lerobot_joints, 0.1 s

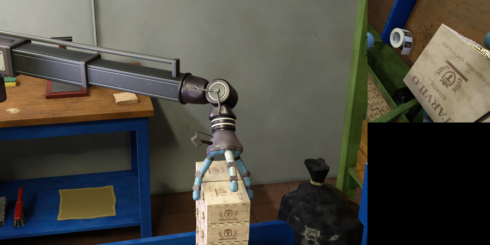R joints 82 236 269 -38 -71 -119, 60 -1035 1248, -52 -41 -75, 52 54 -66, 139, tips 0 -77 147, 67 39 147, -67 39 147. Torso joints 953. Camera -1007 -1672 2023, 73 53 -43, 58 -81 -1
{"j1.pos": 81.6, "j2.pos": 235.8, "j3.pos": 268.5, "j4.pos": -37.7, "j5.pos": -70.9, "j6.pos": -119.3, "grip.pos": 98, "thumb_x.pos": 0.0, "thumb_y.pos": -77.2, "thumb_z.pos": 146.6, "index_x.pos": 66.9, "index_y.pos": 38.9, "index_z.pos": 146.8, "middle_x.pos": -67.0, "middle_y.pos": 39.1, "middle_z.pos": 146.7, "t1.pos": 952.5}

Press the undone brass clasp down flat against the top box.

{"j1.pos": 80.2, "j2.pos": 221.3, "j3.pos": 253.8, "j4.pos": -46.1, "j5.pos": -65.7, "j6.pos": -113.0, "grip.pos": 98, "thumb_x.pos": 0.0, "thumb_y.pos": -77.1, "thumb_z.pos": 146.7, "index_x.pos": 67.1, "index_y.pos": 39.5, "index_z.pos": 147.2, "middle_x.pos": -67.1, "middle_y.pos": 39.9, "middle_z.pos": 147.2, "t1.pos": 952.7}
